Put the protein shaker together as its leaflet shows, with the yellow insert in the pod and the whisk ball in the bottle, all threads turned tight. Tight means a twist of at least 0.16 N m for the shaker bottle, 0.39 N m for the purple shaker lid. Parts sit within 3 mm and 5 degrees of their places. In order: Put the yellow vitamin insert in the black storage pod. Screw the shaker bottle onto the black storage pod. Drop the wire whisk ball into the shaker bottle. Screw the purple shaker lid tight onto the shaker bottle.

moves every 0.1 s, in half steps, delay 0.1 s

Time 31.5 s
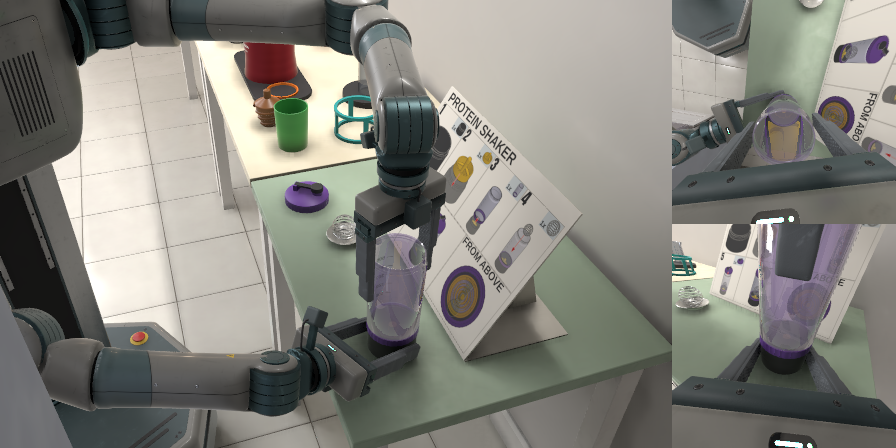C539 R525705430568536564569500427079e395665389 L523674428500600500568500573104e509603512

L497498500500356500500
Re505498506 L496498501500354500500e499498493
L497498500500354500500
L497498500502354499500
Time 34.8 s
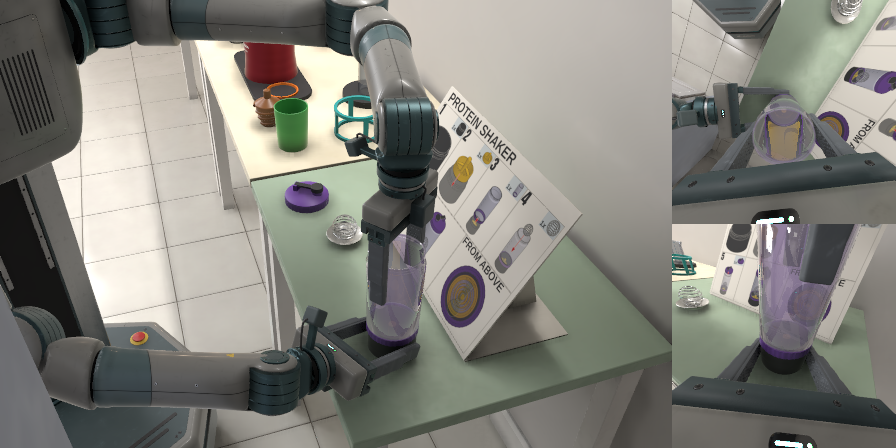C539 R525705430568536564569499427079e395665390 L523674428500600500567500574089e509602512

L496498501500544500500
hold
hold
hold
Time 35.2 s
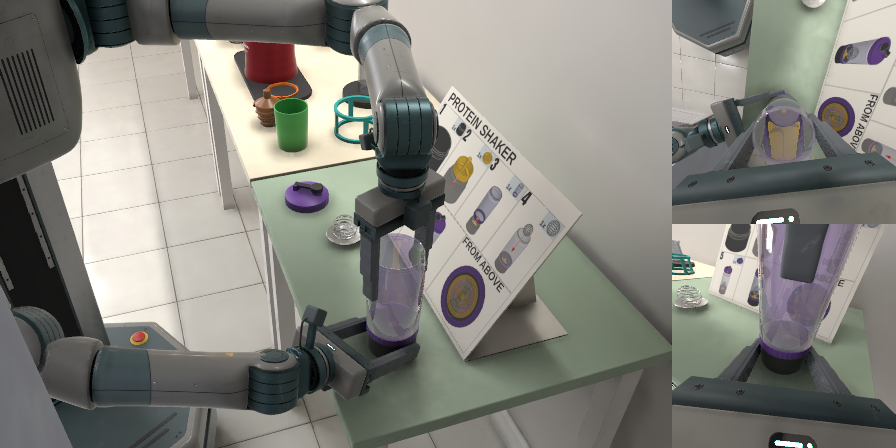C539 R525705430568536564568499427079e395666390 L523674428500600500580500560089e509603512

hold
L496498501500500500519
hold
hold
hold
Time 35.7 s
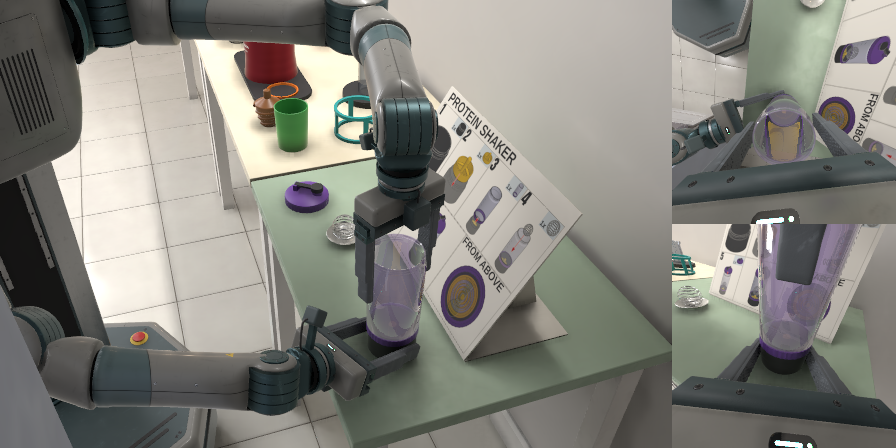C539 R525705430568536564569500427079e395665390 L523674428500600500580500560108e509603512

R496496501499500498527 L498494501
L498476501
L497452500
R496496501500500500500 L497420500
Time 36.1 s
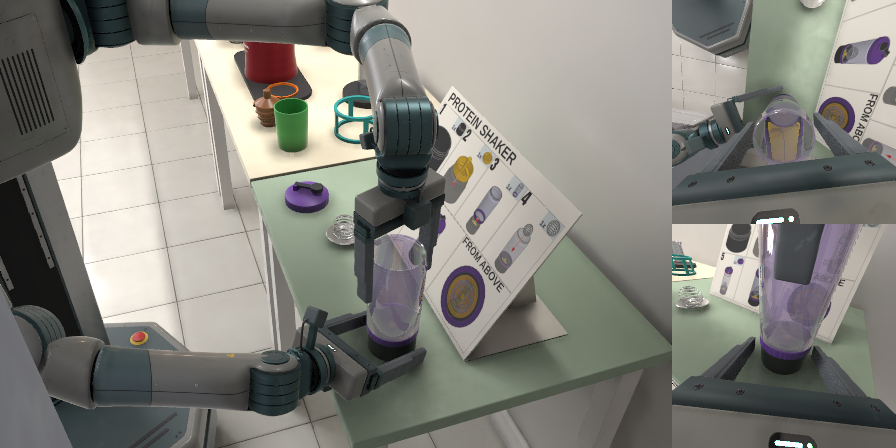C539 R525705430568536564569500427106e395665390 L523673428500600500580500560108e509601512

R497494500 L497396500e496450493
R498478501502500499500 L496394501e495444491
R500460503503500497500 L494408508500498500500e496454495
R501442504505500496500 L486438527500490500500
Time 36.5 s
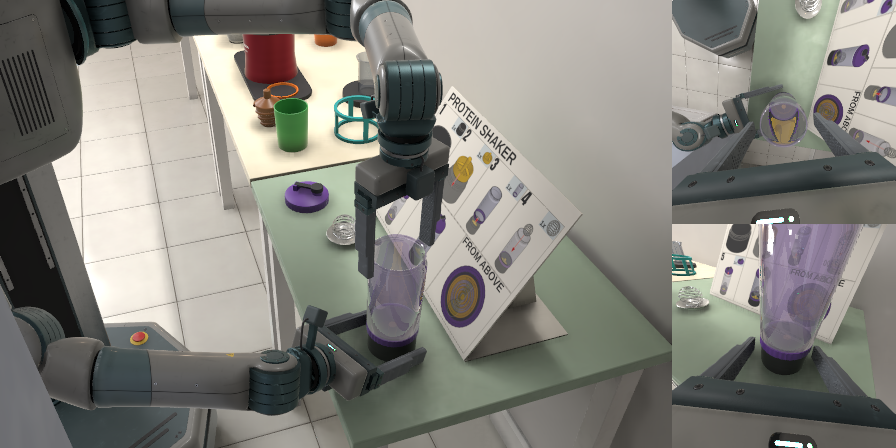C539 R525704430568536564569500427106e395666389 L523657428500600500580500560108e508593512

R504432507505500493500 L478464552500480500462
R504428507505500493500 L469492585500468500500
R504426507505500493500 L463510609500460500500
R504434505 L460528624501454502500
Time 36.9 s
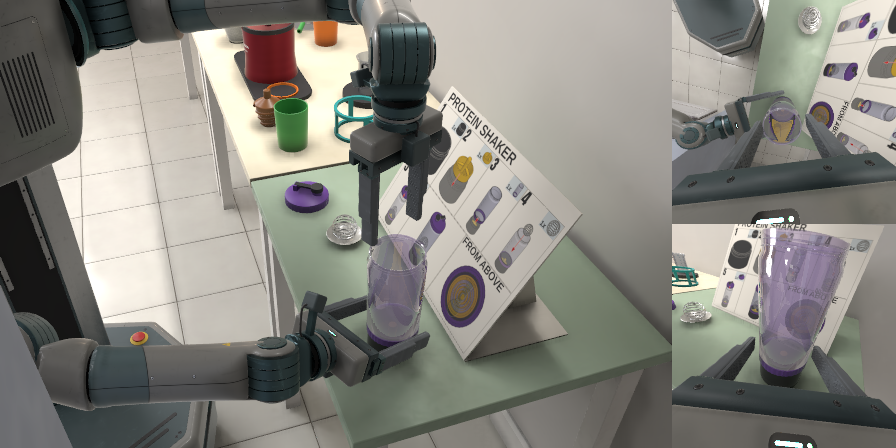C539 R526693431569532565569500427106e395664386 L520652437501600500572500569070e509592524

R501446504505500496500 L460544627501452502500e495522622
R500466503 L464558626501452502500
R498480501502500499467 L468570621501452502500
L471576618501452502500
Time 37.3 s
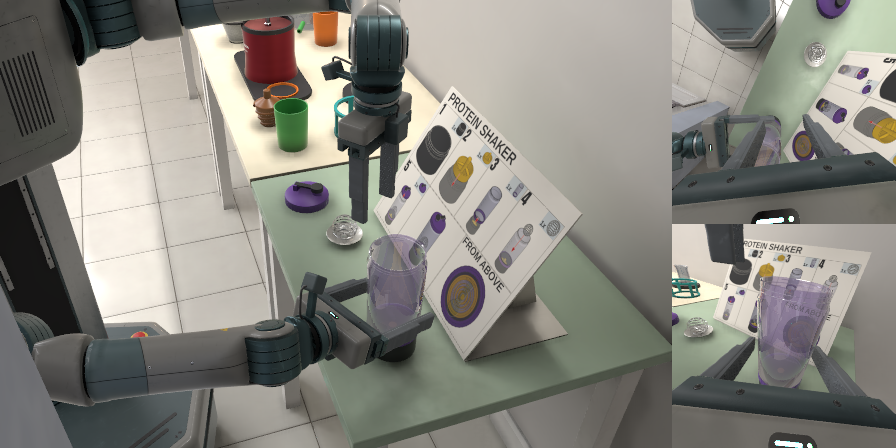C539 R527686431569530566569500427106e395662384 L515659458501600500551500586070e507596545

L471580615501450502500
L471582612501450502500
L470582611500450500500
L469580609500452500500
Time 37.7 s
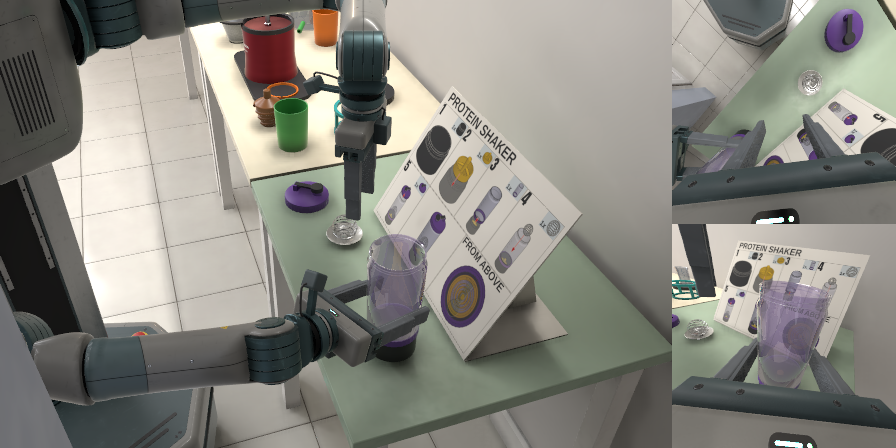C539 R527685431569530566569500427085e395662384 L510673476500600500525500597070e502603563

L469578606500454500500
L470566590500462500500
L477552569500470500500
L484530540500482500500
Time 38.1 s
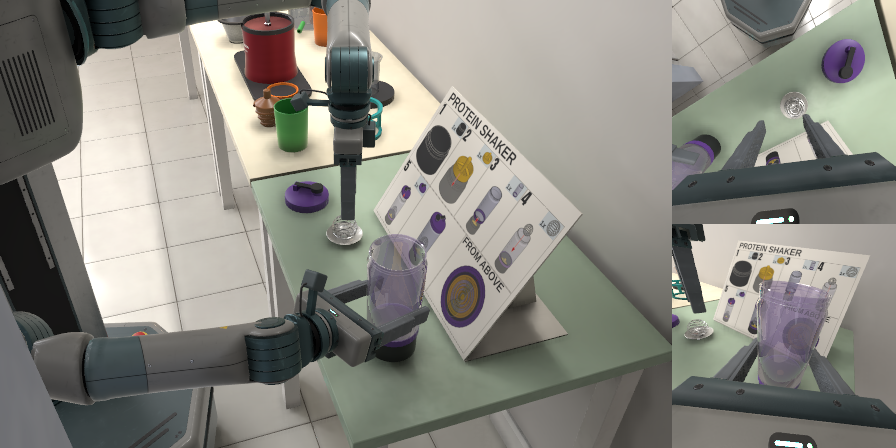C539 R527685431569530566569500427085e395662384 L506686493500600500500500600070e495607578

hold
L495504507503496500500
hold
hold
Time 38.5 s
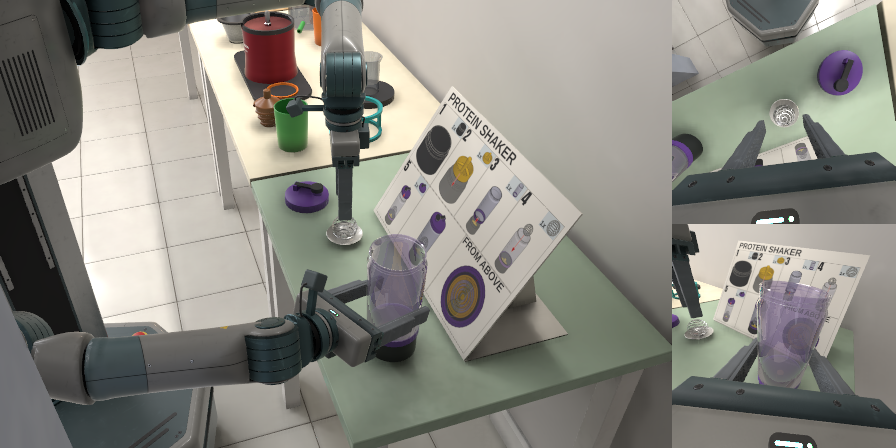C539 R527685431569530566569500427085e395662384 L505689497500600500494500600070e494607580

L497496500500500500500
L500510500
L503532500
L503554500
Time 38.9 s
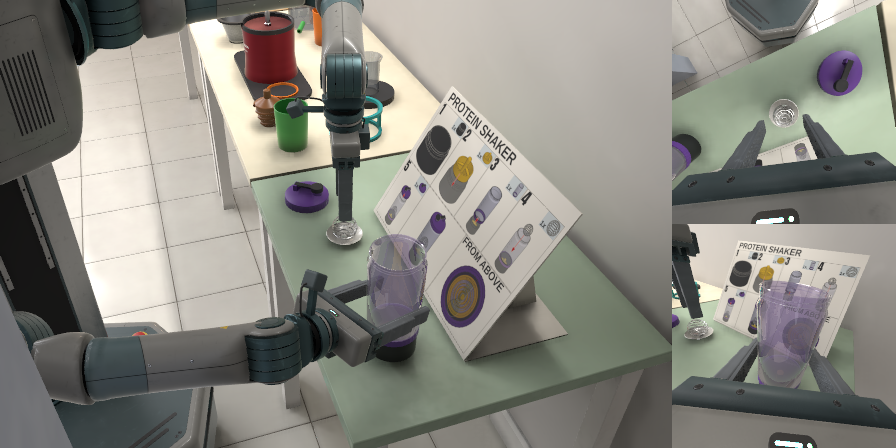C539 R527685431569530566569500427085e395662384 L505691497500600500494500600070e494608579

L503566500e507514489
L498560501e507512486
L498542501
L497522500
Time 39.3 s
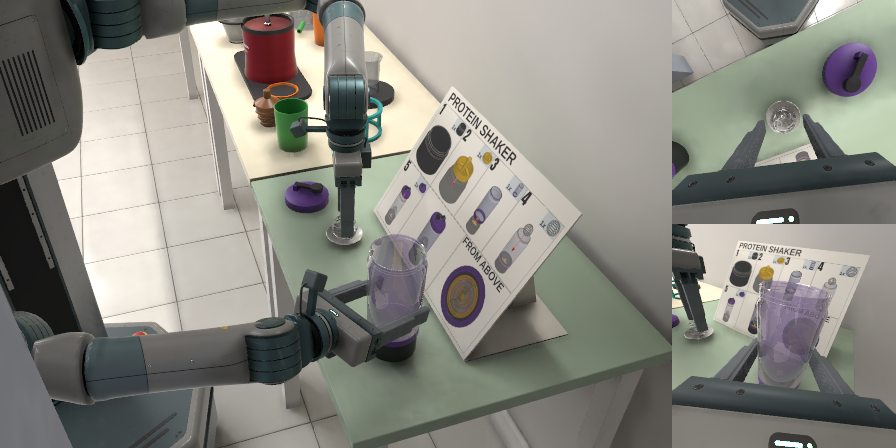C539 R527685431569530566569500427085e395661384 L505701497500600500494499600070e495610578

hold
hold
hold
L497498500500500500473
hold
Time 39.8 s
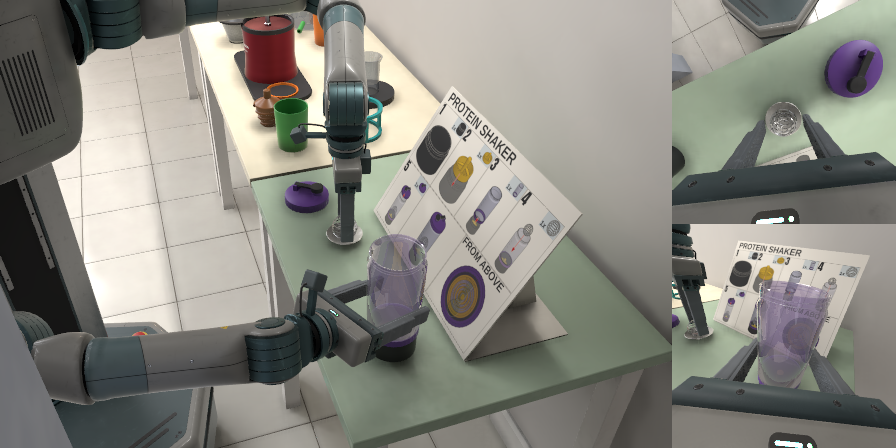C539 R527685431569530566569500427085e395662384 L505702497500600500494500600070e495610577

hold
hold
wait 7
L497476500
L497456497
